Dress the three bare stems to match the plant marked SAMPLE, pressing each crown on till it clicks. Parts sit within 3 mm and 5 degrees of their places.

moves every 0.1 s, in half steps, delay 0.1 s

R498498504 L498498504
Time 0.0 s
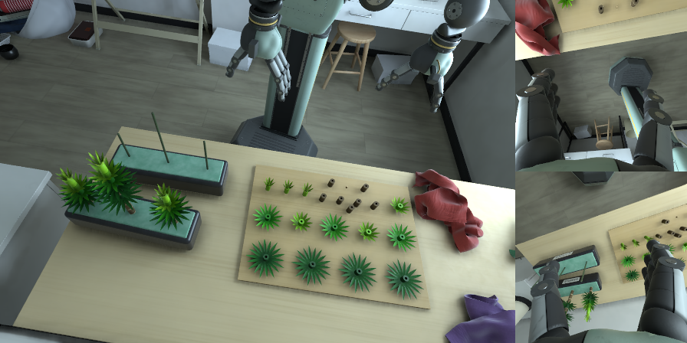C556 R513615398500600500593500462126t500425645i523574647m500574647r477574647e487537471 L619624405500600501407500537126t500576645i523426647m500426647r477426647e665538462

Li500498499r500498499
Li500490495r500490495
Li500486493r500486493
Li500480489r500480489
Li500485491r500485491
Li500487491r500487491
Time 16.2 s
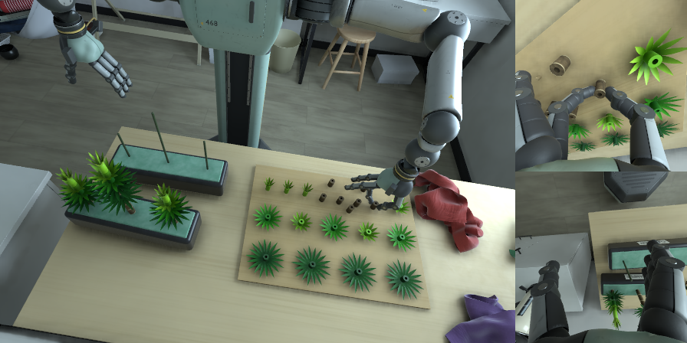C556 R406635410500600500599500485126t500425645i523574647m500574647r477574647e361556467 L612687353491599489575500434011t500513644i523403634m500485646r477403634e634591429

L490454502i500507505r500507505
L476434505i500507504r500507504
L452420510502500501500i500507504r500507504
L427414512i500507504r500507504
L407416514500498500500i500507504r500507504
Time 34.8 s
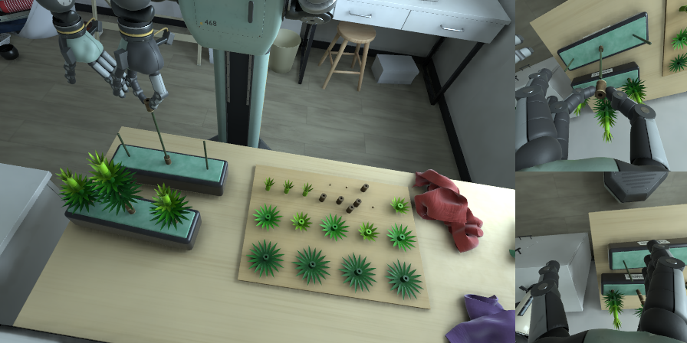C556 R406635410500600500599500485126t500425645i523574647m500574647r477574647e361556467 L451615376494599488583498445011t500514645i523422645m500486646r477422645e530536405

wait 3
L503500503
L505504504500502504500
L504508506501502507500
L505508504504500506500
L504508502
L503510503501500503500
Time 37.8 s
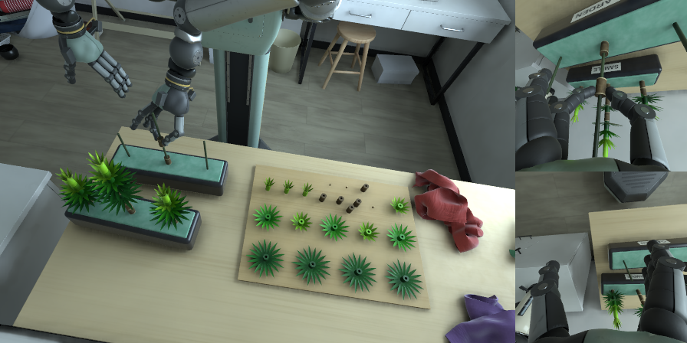C556 R406635410500600500599500485126t500425645i523574647m500574647r477574647e361556467 L452653377468584456583503444011t500514645i523422645m500486646r477422645e535553390

L502546501
L502538501
L502530501
L502520501
L502510501
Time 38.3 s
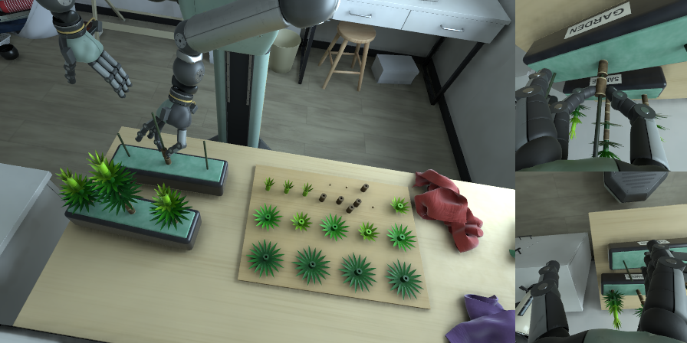C556 R406635410500600500599500485126t500425645i523574647m500574647r477574647e361556467 L452664377468584456583503444011t500514645i523422645m500486646r477422645e532559387

L502504501
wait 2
L502498501t500494498m500509497
Lt500498499m500503499
L502498501t500501500m500499500
L504496502
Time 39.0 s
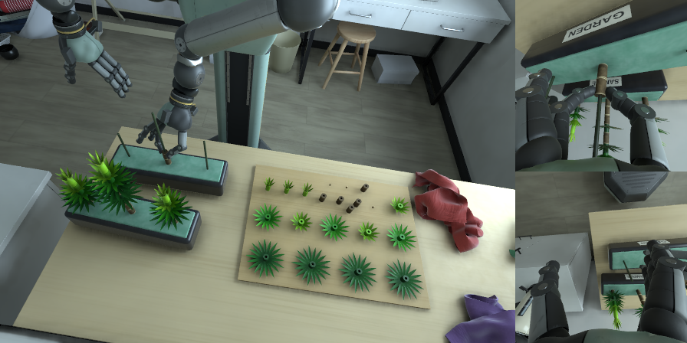C556 R406635410500600500599500485126t500425645i523574647m500574647r477574647e361556467 L452664377468584456583503444013t500515645i523422645m500485646r477422645e532560387

L507492509t500501500
L514486517t500501500m500499500e504484506
L531484529t500503500m500497500
L550484535i500494497m500499500r500494497
L581488530t500506500i500485492m500496500r500486492
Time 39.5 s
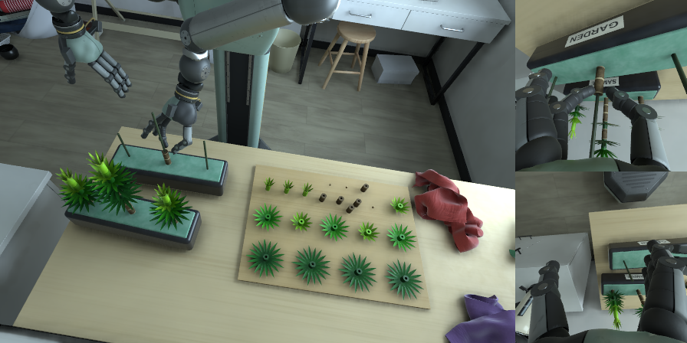C556 R406635410501600500599500485126t500425645i523574647m500574647r477574647e361556467 L458661383467584456583503444018t500517645i523421645m500482647r477422645e535556388

L606488517501502498500t500507500i500483491m500495500r500483490e584480497
L621492506504502495500i500484490r500487492e612482498
L628492496508502492500i500489492r500489492e636492502
L627496487510502491500i500493494r500491493e648504511
L627496483510504491500e656510526
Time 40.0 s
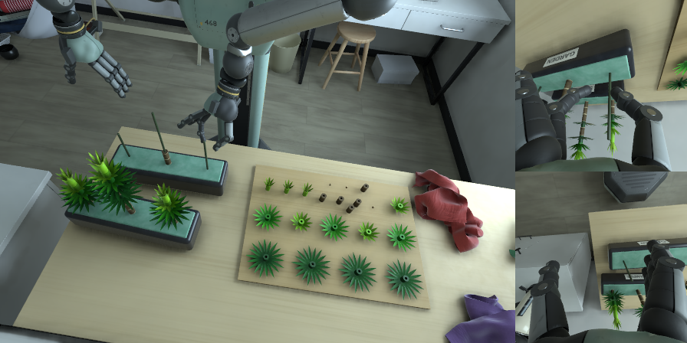C556 R406635410501600500599500485126t500425645i523574647m500574647r477574647e361556467 L490659383470587461582502443029t500524645i523400632m500477647r477402633e567553389

L627500478511504490500i500497497e657520539
L626502476511504490500e650530551
L627502472511502490500i500496496r500499499e649552559
L626504471510502491500e633566566
L626508469511504490500i500497497e617576568
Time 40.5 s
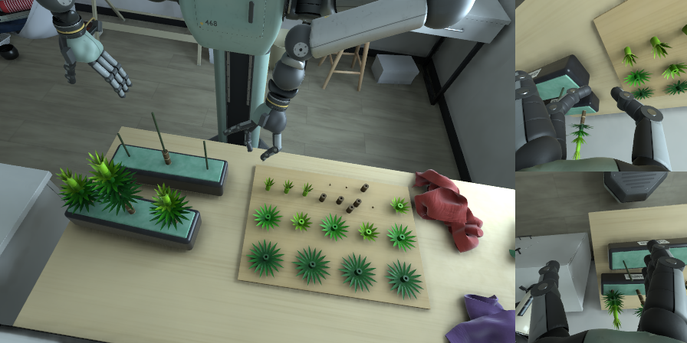C556 R406635410501600500599499485126t500425645i523574647m500574647r477574647e361556468 L524660376476593471580501440029t500524645i523400632m500477647r477398629e609564403

L625510467511504490500e591564567
L623512466511502490500e571558563
L621512467509502489500i500497498e552550555
L621516467509504489500
L620520464509504489500i500497497
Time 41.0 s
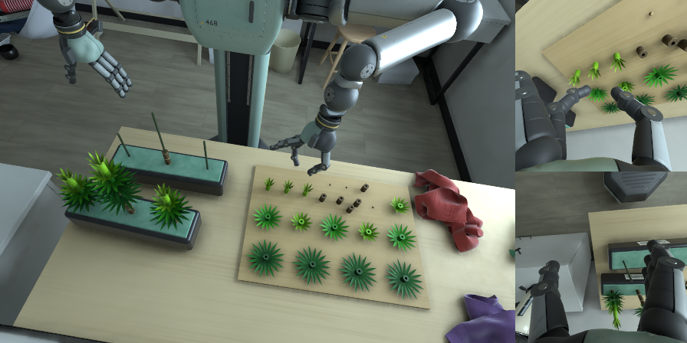C556 R406635410500600500599500485126t500425645i523574647m500574647r477574647e361556468 L558664366484597481578501437029t500524645i523399631m500477647r477398629e629580421

L619524466509502489500
L617530465508502491500
L612536468508502492500e507510509
L606540471505502493500e504508506
L584540477e503516503
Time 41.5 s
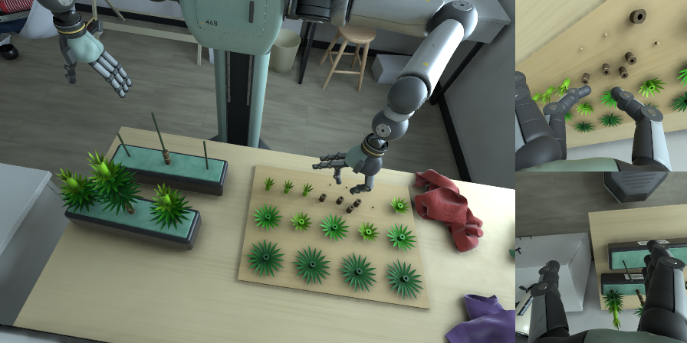C556 R406635410500600500599500485126t500425645i523574647m500574647r477574647e361556467 L589673357490599490576501435029t500524645i523397629m500477647r477398629e632585426

L563540486e505524504
L540530493499500497500
L522520499
L507508499
hold
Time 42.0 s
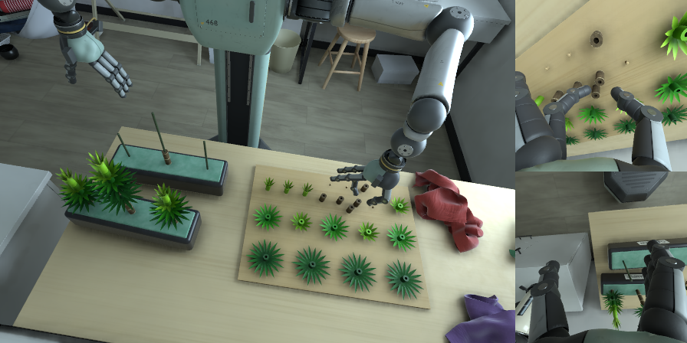C556 R406635410500600500599500485126t500425645i523574647m500574647r477574647e361556467 L599681354491599490576500435029t500524645i523397629m500477647r477398629e633588427

hold
L499498502
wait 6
L495498502
hold
hold
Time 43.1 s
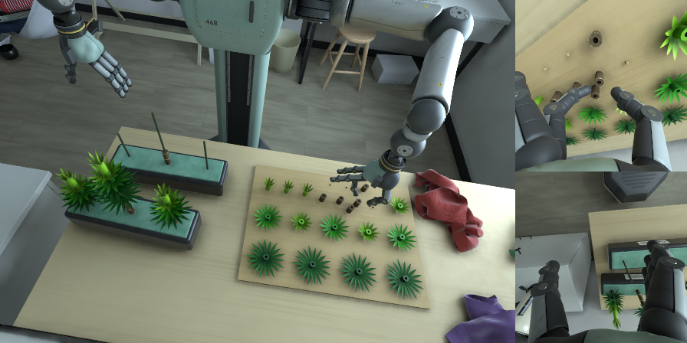C556 R406635410500600500599500485126t500425645i523574647m500574647r477574647e361556467 L598681354491599489576500435029t500524645i523397629m500477647r477398629e633588426

hold
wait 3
L500504504
L499512506
L499524506
L498530504t500498500m500502500
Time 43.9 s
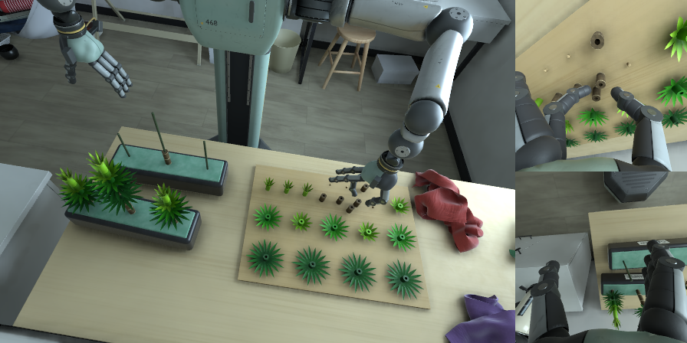C556 R406635410500600500599500485126t500425645i523574647m500574647r477574647e361556467 L598684355491599489576500435029t500524645i523397629m500477647r477398629e633589426

L499524502t500495500m500505500
L499512502
L501504503t500495500m500505500
Lt500495500m500505500
L499500502t500495500m500505500
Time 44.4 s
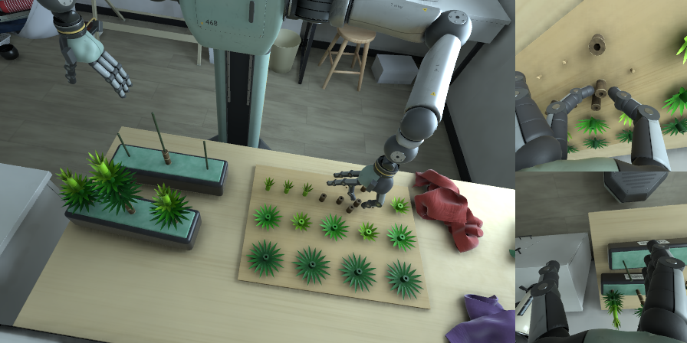C556 R406635410500600500599500485126t500425645i523574647m500574647r477574647e361556467 L598688355491599489576500435018t500519645i523397629m500483647r477398629e633590426

Lt500495500m500505500
Lt500495500m500505500
Lt500498499i500501501m500504498
Lt500495498i500504504m500509496r500504503
Lt500492496i500506505m500514494r500506505
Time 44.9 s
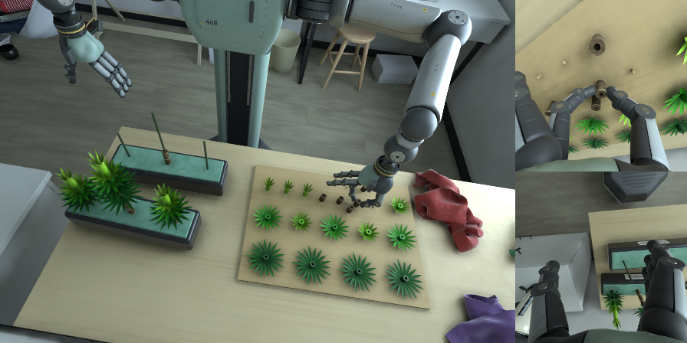C556 R406635410500600500599500485126t500425645i523574647m500574647r477574647e361556467 L598688355491599489576500435012t500516645i523398630m500486647r477398630e633590426

L499496502i500506505m500513495r500506505
L501488503t500491497i500506505m500513495r500506505
L499474502t500492497i500506505r500506505
L492452503i500507505r500507505
L479432504500498500500r500507504
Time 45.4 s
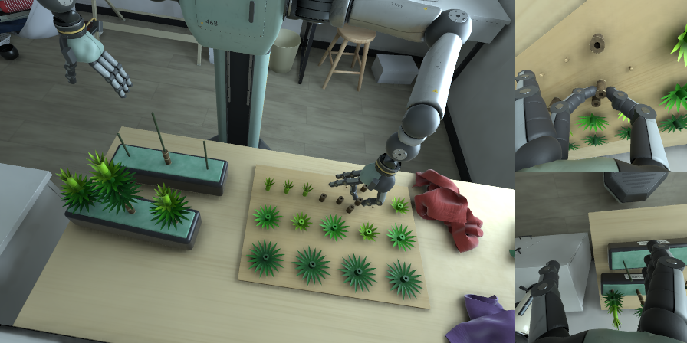C556 R406635410500600500599500485126t500425645i523574647m500574647r477574647e361556467 L598682355491599489576500435011t500515645i523407638m500486646r477407637e633589427

L456418507r500507504
L432410510i500504503r500507504
L412410512i500505503r500507504
L400416514502498501500i500504502r500507504
L395424516i500501500e464440456
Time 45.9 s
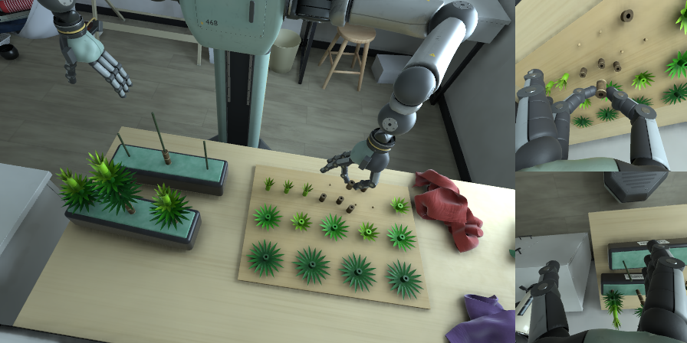C556 R406635410500600500599500485126t500425645i523574647m500574647r477574647e361556467 L579660357491599489577500436011t500515645i523415642m500486646r477418643e630582422

L393430517500498500500i500501501r500503501e455424457
L390432518500496500500i500504502e446416457
L388436517i500503502r500501500e438422456
L385440518502498501500i500499499r500501500e431424457
L384444517501496503500i500500499e423424462
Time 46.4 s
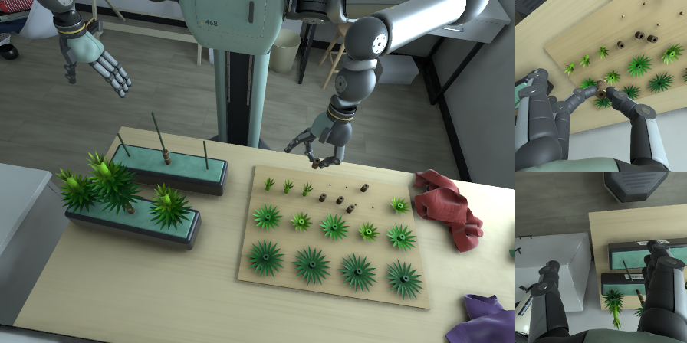C556 R406635410500600500599500485126t500425645i523574647m500574647r477574647e361556467 L549642362492599489579499438011t500515645i523417643m500486646r477422645e615561411

L384444517499496502500e415428464
L385448518500498500500i500502501e414444463
L381450519500498500500i500505502e407452462
L379452518e403456467
L379454518499498502500e400460474
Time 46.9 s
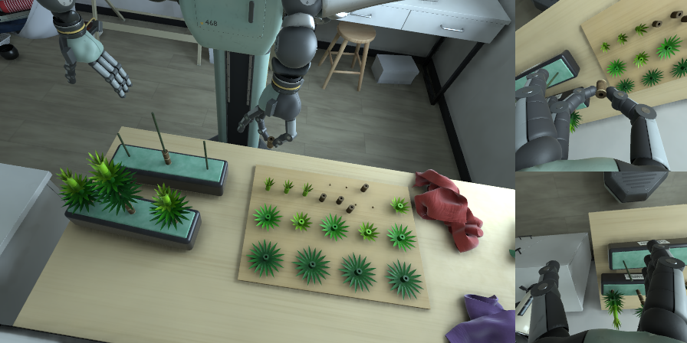C556 R406635410500600500599500485126t500425645i523574647m500574647r477574647e361556467 L517629366493599488580498441011t500515645i523421645m500486646r477422645e590544402

L381456519499496502500e396462484
L381460519e392454499
L380460520499498502500e387458506
L380464520500496500500e387474504
L381468519e385486503
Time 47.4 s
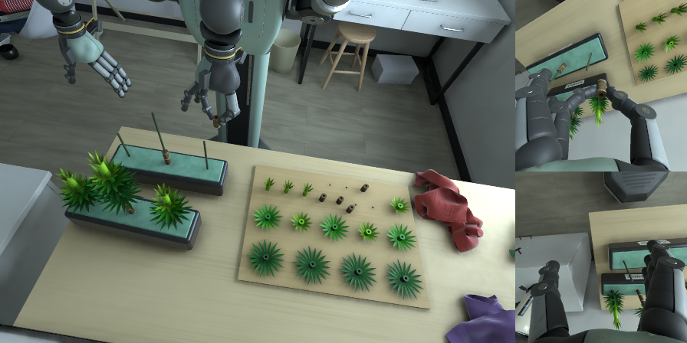C556 R406635410500600500599500485126t500425645i523574647m500574647r477574647e361556467 L484618372494599488582498443011t500515645i523422645m500486646r477422645e560534402

L382474517e388492508
L386480516e392498514
L406488516499498502500e409506515
L425496513e425510513
L453500508
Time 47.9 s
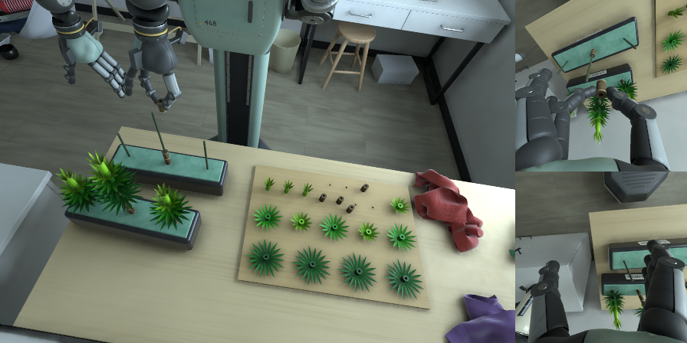C556 R406635410500600500599500485126t500425645i523574647m500574647r477574647e361556467 L455614376494599488583498445011t500515645i523422645m500486646r477422645e533533406

L473502506
L490502502
L499500502
hold
hold
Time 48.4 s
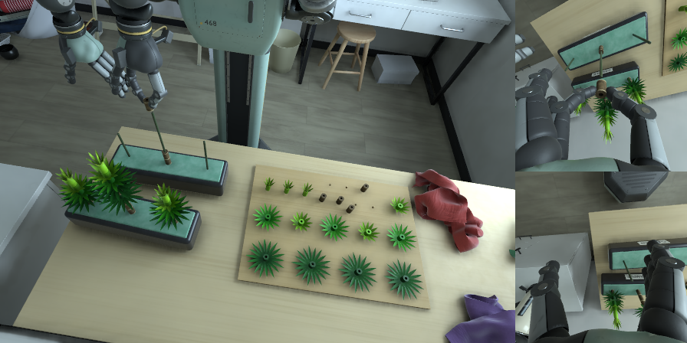C556 R406635410500600500599500485126t500425645i523574647m500574647r477574647e361556467 L451614376494599488583498445011t500515645i523422645m500486646r477422645e529534406

hold
hold
L506498502
L507498503
hold
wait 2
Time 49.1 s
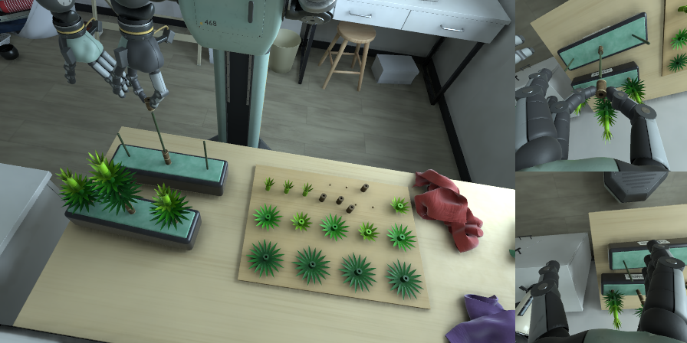C556 R406635410500600500599500485126t500425645i523574647m500574647r477574647e361556467 L452614376494599488583498444011t500515645i523422645m500486646r477422645e530534406

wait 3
L503502503
L503506503501500503500
L500508504
L500508504
L502508505499502502500
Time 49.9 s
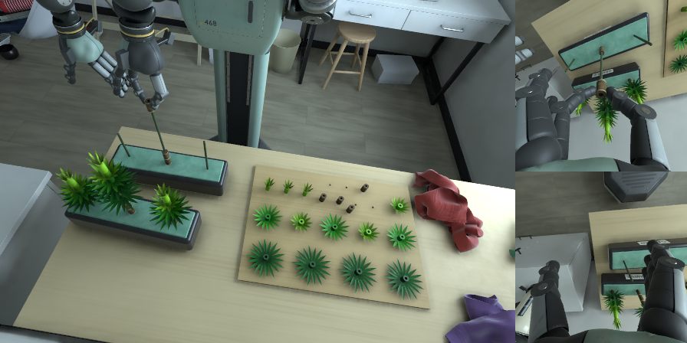C556 R406635410500600500599500485126t500425645i523574647m500574647r477574647e361556467 L451616377493599488583500445011t500515645i523422645m500486646r477422645e530535405

L503508503
L504508502501500503500
L502508501
L502510501
L503510503
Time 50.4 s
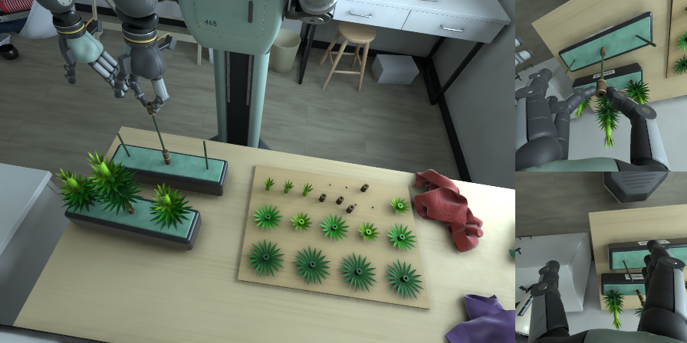C556 R406635410500600500599500485126t500425645i523574647m500574647r477574647e361556467 L451619377491599489583501444011t500515645i523422645m500486646r477422645e531537403

L503506503
hold
L504500502
hold
hold
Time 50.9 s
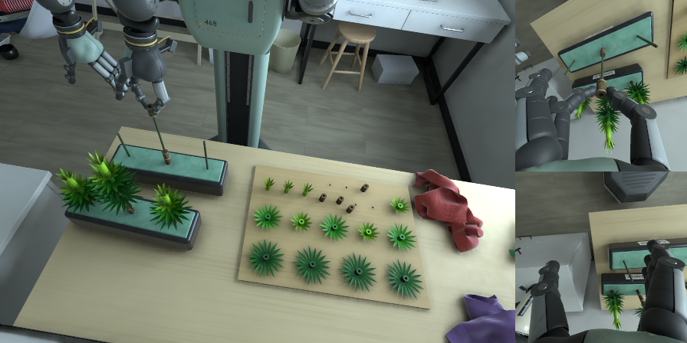C556 R406635410500600500599500485126t500425645i523574647m500574647r477574647e361556467 L451620377491599489583501444011t500515645i523422645m500486646r477422645e531537403

L503506503497500501500
L503518503495500502500
L504534502488500508500
L506546502478500515500
L507550505472500519500e529512482
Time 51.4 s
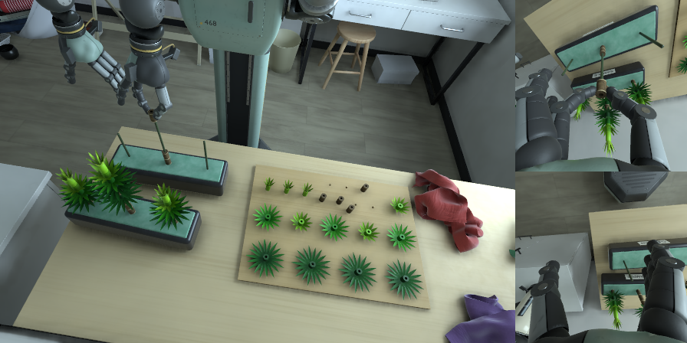C556 R406635410501600500599500485126t500425645i523574647m500574647r477574647e361556467 L452627377486597480583500444011t500515645i523422645m500487646r477422645e535540399

L504548506469500522500
L504550506469500522500
L504554506470500520500
L503556503479500513500
L501560503491500507500
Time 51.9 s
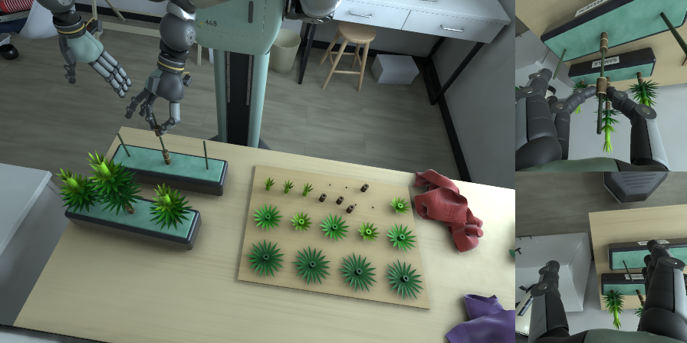C556 R406635410500600500599500485126t500425645i523574647m500574647r477574647e361556467 L452642377470585456583500444011t500515645i523422645m500487646r477422645e537544395

L502558501e478530484
L502558501e478530486
L502546501e481528488
L502536501e488524488
L502524501
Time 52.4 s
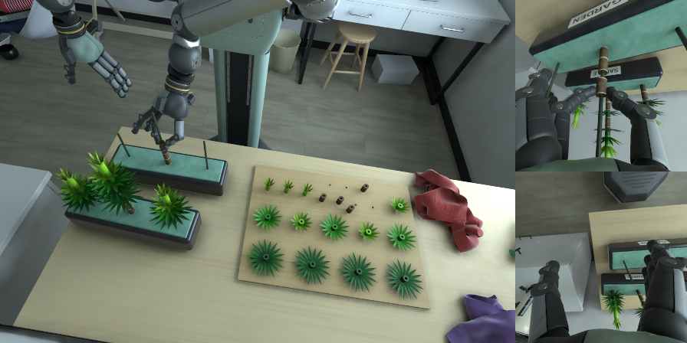C556 R406635410500600500599500485126t500425645i523574647m500574647r477574647e361556467 L452655377469584455583501444011t500515645i523422645m500487646r477422645e532551392

L502516501
hold
hold
L502504501t500494498m500509497
Lt500498499m500503499
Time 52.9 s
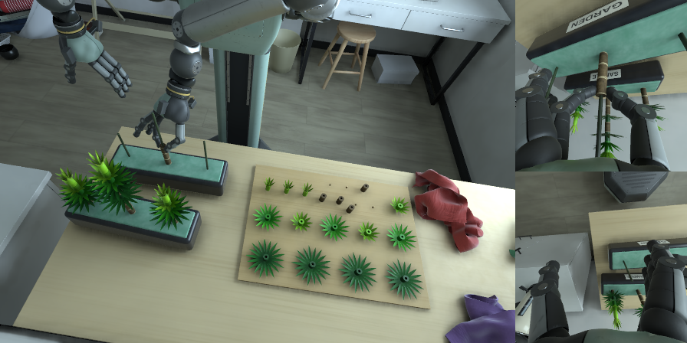C556 R406635410500600500599500485126t500425645i523574647m500574647r477574647e361556467 L452657377469584455583501444011t500515645i523422645m500487646r477422645e531553391

L502504501t500501500m500499500
hold
L507496509t500501500
L514488517t500501500m500499500
L533482529t500503500i500498499m500497500r500498499
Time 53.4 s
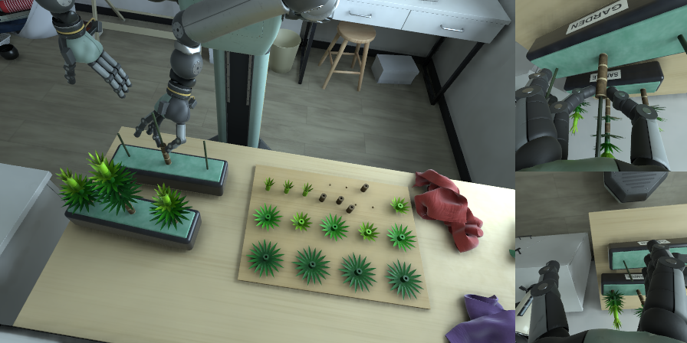C556 R406635410501600500599500485126t500425645i523574647m500574647r477574647e361556467 L453657379469584455583501444014t500517645i523422645m500485647r477422645e532552391

L552480535t500502500i500495498m500498500r500495498
L581480528500498500500t500505500i500486492m500495500r500488494e558472503
L605482515503494499500t500506500i500483490m500494500r500486492e584472501
L622482500507490499500i500484490r500487492e610480502
L626484491510488498500i500488491r500488491e626488506
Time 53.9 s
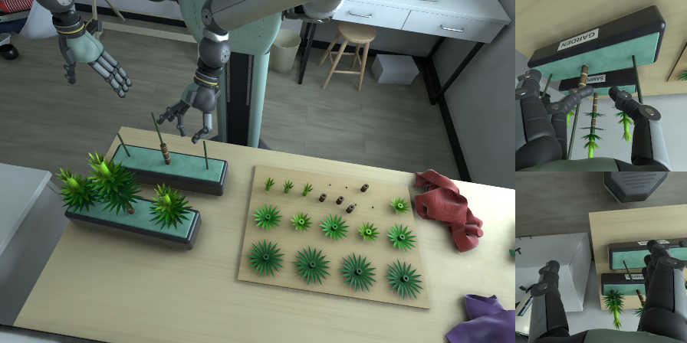C556 R406635410501600500599499485126t500425645i523574647m500574647r477574647e361556467 L476652384471585456585502447026t500523645i523406636m500478647r477409638e551545392

L627486483511484496500i500493494r500490493e632496511
L628490476512480497500t500501500i500496496r500493494e635506521
L626492471515478496500i500497498r500496497e636514528
L625494469515478496500r500499499e632524537
L625500467513480495500r500497497e625532543
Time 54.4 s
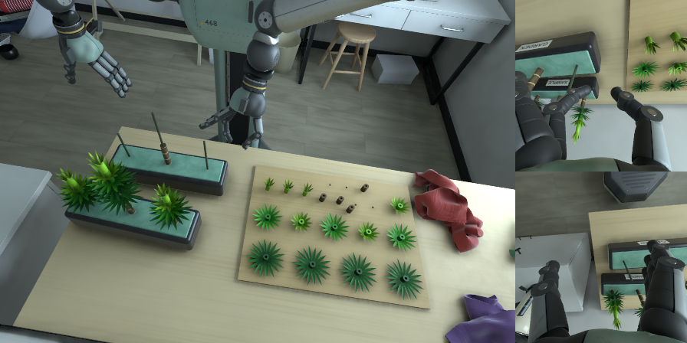C556 R406635410501600500599499485126t500425645i523574647m500574647r477574647e361556468 L510650377481591462593505463029t500524645i523397629m500477647r477399631e588548398

L626502465513480495500r500498498
L625506462513478495500r500498498e607560544
L623510462513478495500
L621516461515478496500r500497497
L620518460513478495500
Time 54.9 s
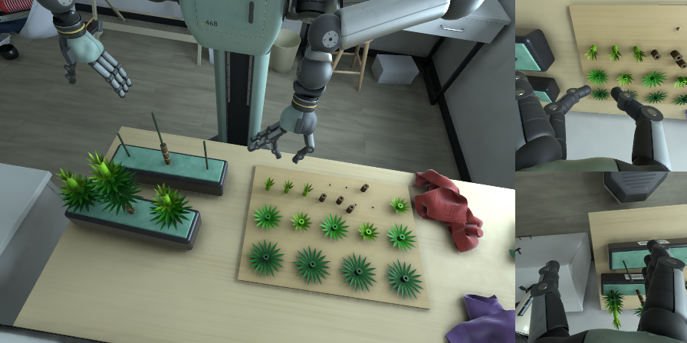C556 R406635410500600500599500485126t500425645i523574647m500574647r477574647e361556468 L543652366490595472598505482029t500524645i523398629m500477647r477399631e616562411

L620526460513478495500e541538531
L615532460513480495500e529530523
L613542459513480495500e520530513
L610550462511482496500e515542504
L601562467509486495500e513546499
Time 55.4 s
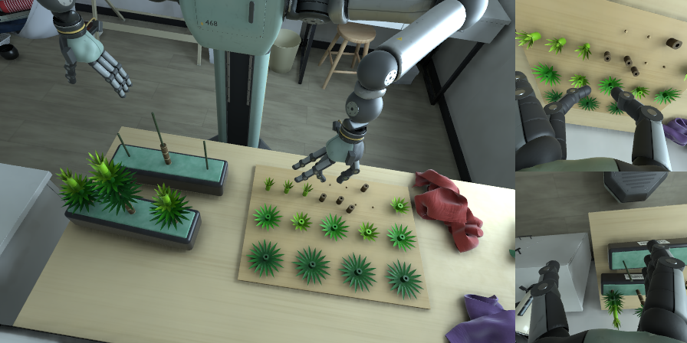C556 R406635410500600500599500485126t500425645i523574647m500574647r477574647e361556468 L574663355498599483600502501029t500524645i523398629m500477647r477399631e625573418

L588570473506490496500e513552499
L565568480501494498500e509544499
L547560487e508542501
L527540494
L513526499
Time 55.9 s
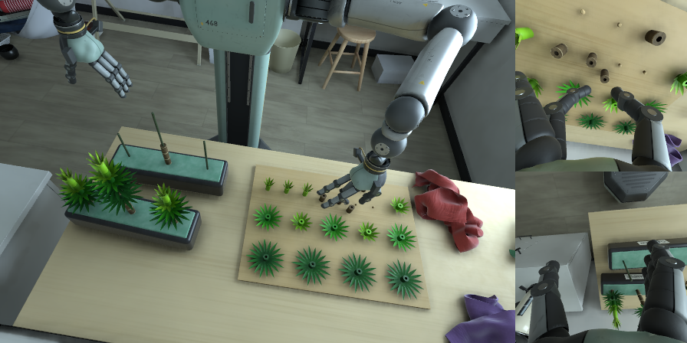C556 R406635410500600500599500485126t500425645i523574647m500574647r477574647e361556468 L591680349500599486600501506029t500524645i523398629m500477647r477399631e628585418

L504510500
L499502502
hold
hold
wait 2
L497498501
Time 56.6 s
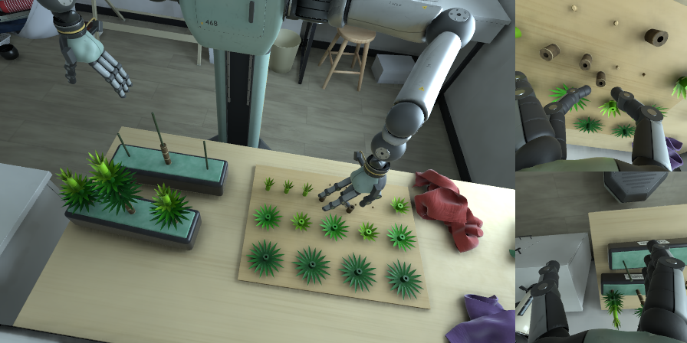C556 R406635410500600500599500485126t500425645i523574647m500574647r477574647e361556467 L592681349500599486600501506029t500524645i523398629m500477647r477399631e628585418

hold
L497498501
hold
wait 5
L500504504501500498500
L500512504
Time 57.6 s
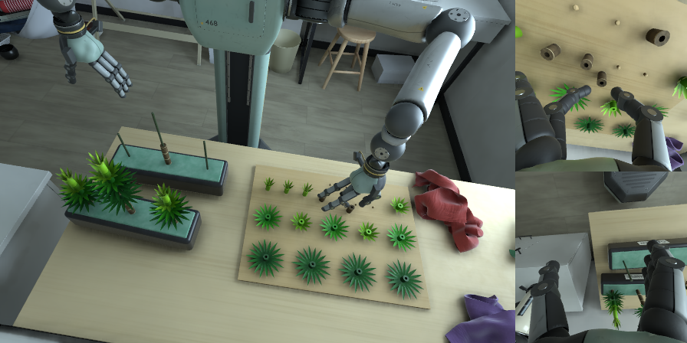C556 R406635410500600500599500485126t500425645i523574647m500574647r477574647e361556467 L591682349500599486600500506029t500524645i523398629m500477647r477399631e628585418

L500522504e497518492
L501526503t500498500m500502500r500498498
L501522503t500495500m500505500
L499512502500500500500
Lt500495500m500505500
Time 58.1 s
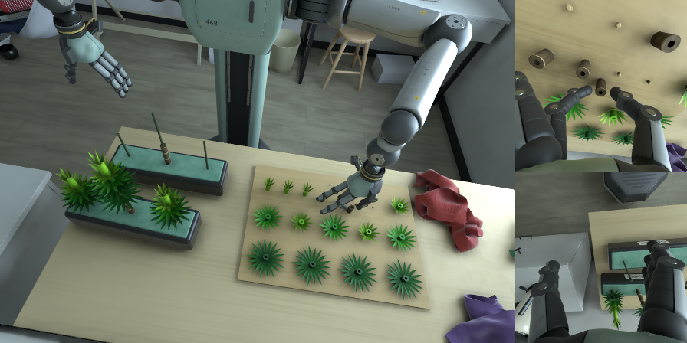C556 R406635410500600500599500485126t500425645i523574647m500574647r477574647e361556467 L591688349501599486600500506023t500521645i523398629m500481647r477400632e628588417

L499500502t500495500m500505500
Lt500495500m500505500
L499500502t500495500m500505500
Lt500495500m500505500
Lt500498499m500504498
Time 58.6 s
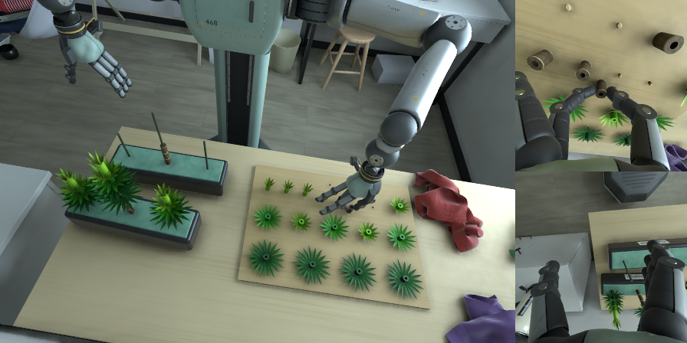C556 R406635410500600500599500485126t500425645i523574647m500574647r477574647e361556467 L591688349501599486600500506013t500516645i523398629m500485647r477400632e628588417

Lt500495498i500502502m500509496r500500499
Lt500492496i500506505m500513494r500504503
Li500508506r500506505
Lt500492497i500507506m500513495r500505504
L501492503i500506505r500504502
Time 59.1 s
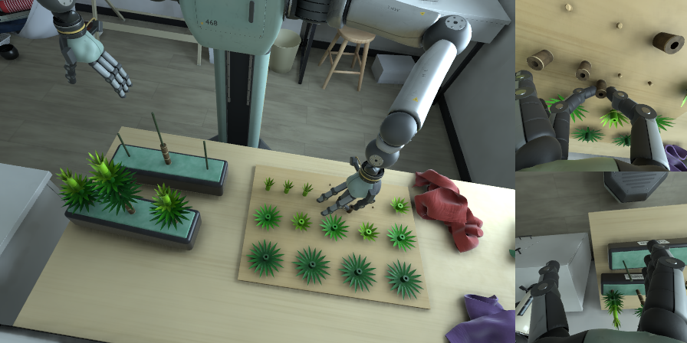C556 R406635410500600500599500485126t500425645i523574647m500574647r477574647e361556467 L591688349501599486600500506011t500515644i523405635m500486646r477407637e628588417

L504482502i500507504r500503502
L497462501
L487440505i500503502r500506503
L466422509500504500500r500504503
L440412513500508500500r500504502
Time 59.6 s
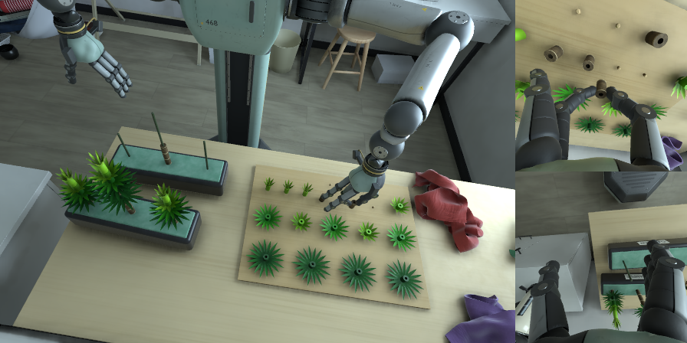C556 R407635410500600500599500485126t500425645i523574647m500574647r477574647e361556467 L588676350500599486600500505011t500515644i523414642m500487646r477414641e628585418

L417412516500512500500i500497498r500503502e476458475
L403418519501518498500r500501500e465442465
L393428521501522498500r500502501e457434462
L388436524500524500500e446430459
L385442525502526501500r500503501e441434460
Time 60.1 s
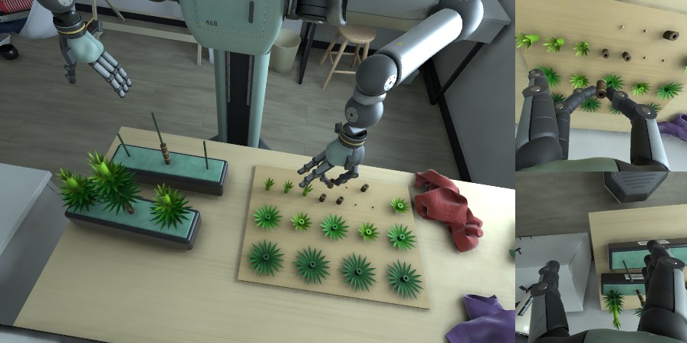C556 R406635410500600500599500485126t500425645i523574647m500574647r477574647e361556467 L562655355499599485599499488011t500515644i523414642m500487646r477416643e619570410

L382446526502526501500e431428462
L380450527500524500500e424430463
L378452526500524500500t500492497r500503501e421442462
L378456526501524503500e418456463
L379462524501524503500e415462466
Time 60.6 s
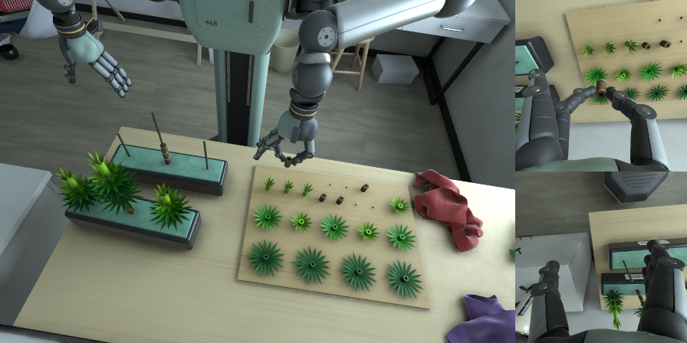C556 R406635410500600500599500485126t500425645i523574647m500574647r477574647e361556467 L530643362496599487594499465011t500515644i523414642m500487646r477421644e599554401

L378464526501526503500e407466469
L376466525500526500500e403470472
L378470526500522500500e399474476
L380476525499516502500e399480481
L394482524501510503500e409486485
